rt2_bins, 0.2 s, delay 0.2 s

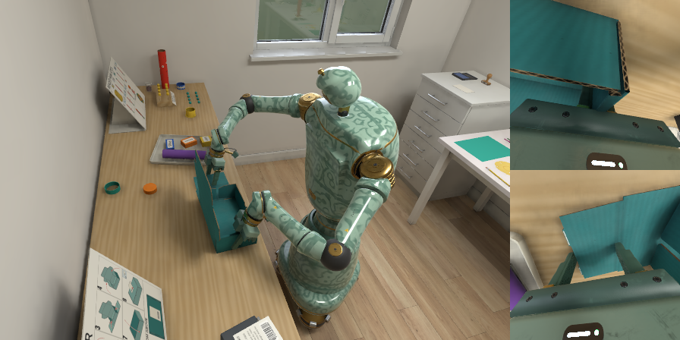R 548 -233 24, 22 7 -97, -10 99 5, 71. L 556 156 25, 45 1 -89, -1 100 0, 9. Base. Camera 792 873 972, -30 -72 -62, -94 33 6

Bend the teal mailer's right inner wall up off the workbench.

0 130 133 143 131 112 107 93 128 128 128 128 128 128 255 128 128 128
